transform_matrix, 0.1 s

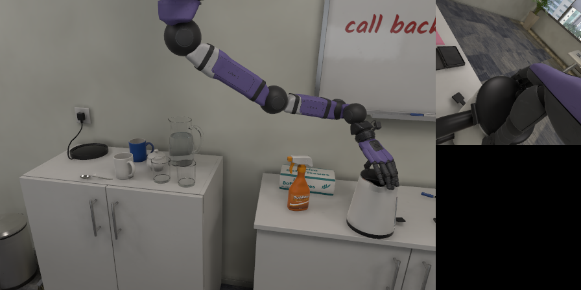R -430 -514 124, -6 -12 -99, -96 27 2, 93, tips 19 -17 119, 20 109 117, 3 107 122, -12 111 116, -29 98 101. Base. Camera -927 518 607, 77 -54 -35, -57 -82 1
matrix: -0.260 -0.964 -0.057 -0.430 -0.957 0.266 -0.120 -0.514 0.131 0.024 -0.991 0.124; gripper: 0.093; thumb: 0.019 -0.017 0.119; index: 0.020 0.109 0.117; middle: 0.003 0.107 0.122; ring: -0.012 0.111 0.116; little: -0.029 0.098 0.101
base: 0.000 0.000 0.000

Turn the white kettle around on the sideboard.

matrix: -0.096 -0.995 -0.030 -0.427 -0.988 0.098 -0.116 -0.513 0.118 0.019 -0.993 0.123; thumb: 0.013 0.018 0.123; index: 0.021 0.080 0.123; middle: 0.005 0.088 0.124; ring: -0.012 0.109 0.116
